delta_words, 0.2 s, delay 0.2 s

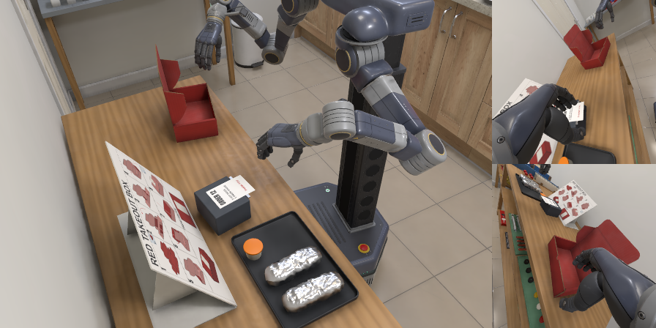R -169 764 1390, -7 98 -20, -34 -21 -92, 74, tips 15 2 124, 21 91 125, 4 91 125, -13 92 122, -27 93 108. L 42 723 814, -17 98 11, 81 20 -55, 50, tips 15 -15 125, 21 -79 125, 4 -80 125, -12 -80 122, -27 -82 109. Base. Camera 916, -4 67 74, 100 6 0

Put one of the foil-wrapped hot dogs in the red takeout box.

R right 1 near 1 tipaway 0 close 1t500500500i500500500m500500500r500500500l500500500 L near 1 tipaway 0 open 1t500500500i501500501m500501500r500500500l500499500 B490615525
